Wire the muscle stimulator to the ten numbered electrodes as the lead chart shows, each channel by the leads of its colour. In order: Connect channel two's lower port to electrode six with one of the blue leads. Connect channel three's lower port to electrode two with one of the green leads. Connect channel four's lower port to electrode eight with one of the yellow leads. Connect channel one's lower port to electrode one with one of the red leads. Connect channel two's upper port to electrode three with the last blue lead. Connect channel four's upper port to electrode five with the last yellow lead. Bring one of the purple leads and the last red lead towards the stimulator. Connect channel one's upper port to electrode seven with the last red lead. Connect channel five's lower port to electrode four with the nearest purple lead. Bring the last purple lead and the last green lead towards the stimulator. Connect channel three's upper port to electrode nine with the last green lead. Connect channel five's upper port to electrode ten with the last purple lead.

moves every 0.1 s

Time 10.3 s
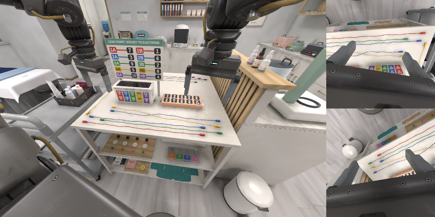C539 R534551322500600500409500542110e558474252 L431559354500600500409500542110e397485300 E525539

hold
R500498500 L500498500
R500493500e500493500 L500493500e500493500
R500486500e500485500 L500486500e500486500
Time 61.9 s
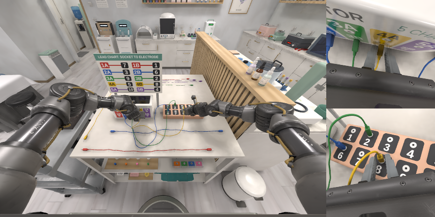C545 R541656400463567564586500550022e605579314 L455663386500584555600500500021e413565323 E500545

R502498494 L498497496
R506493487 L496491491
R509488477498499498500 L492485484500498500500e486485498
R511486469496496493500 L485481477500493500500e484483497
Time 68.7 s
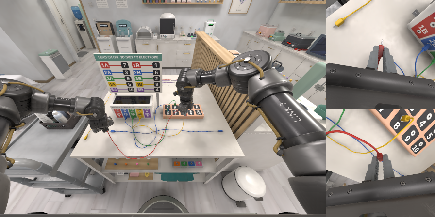C545 R537638374512599513558483580012e567540326 L404651354467584544581501559012e382553310 E500545

R473496539509512514500 L514507522501520499500e483513489
R473498538509511514500 L513508522500520499500e484514488
R472500538509511514500 L512510522500521500500e489512490
R472502538509512514500 L510511522500521500500e492507493
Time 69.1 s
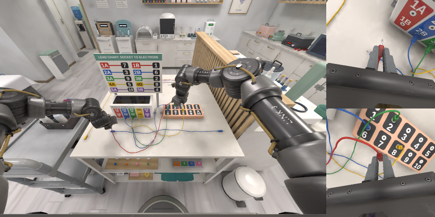C545 R525637390495597524574487567012e563546326 L410655364481584551595501533012e377558306 E500545

R474507537509512513500 L509513522501520499500
R475511535509511513500 L508514521501519499500
R479515530508510512500 L505514519500517499500
R483519523506508509500 L504512518500514499500e499511498
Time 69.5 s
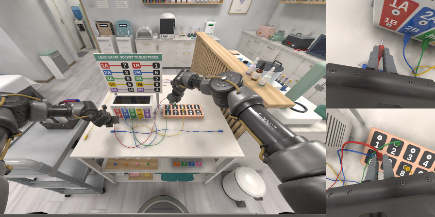C545 R516641403483592536585495553012e556556326 L413661373496584554600500507012e376561305 E500545

R489520515504504505500 L502511516500509499500e501514499
R493518507502501502500 L501508514500504500500e503511501
R497511503 L500504508
hold
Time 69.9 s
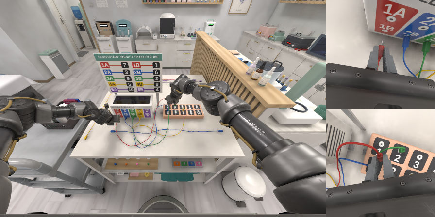C545 R514647407481591538586496551012e550565324 L413663377499584554600500501012e378565305 E500545

hold
hold
hold
R499489502502500501500 L500500500
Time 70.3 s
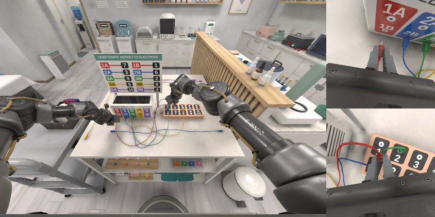C545 R514647407481590538586496551012e550565325 L413663377499584555600500501012e377565305 E500545

R498477505505500503500
R497472511509500506500
R495478515511500509500
R495491516513500510500
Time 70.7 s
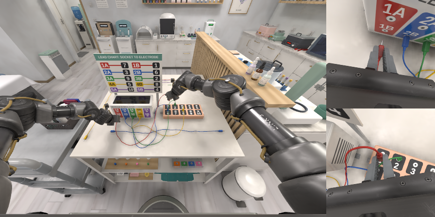C545 R512637412473582550586497550012e560559326 L413663378499584555600500501012e377566306 E500545

R495506515514500510500
R496521510512500510500
R498528506511500508500
R500528502508499506500
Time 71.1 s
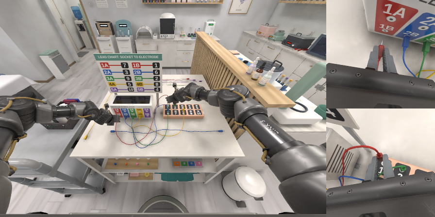C545 R510645415464570562587499550012e568569325 L413663377499584554600500501012e377565305 E500545

R500522500505499503500
R500513499502500501500
hold
hold
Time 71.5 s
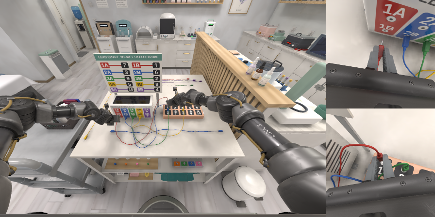C545 R510650415463567564586500550012e568575324 L413663377499584554600500502012e378565305 E500545

R501500500
hold
hold
R500505500 L501500507500501500500
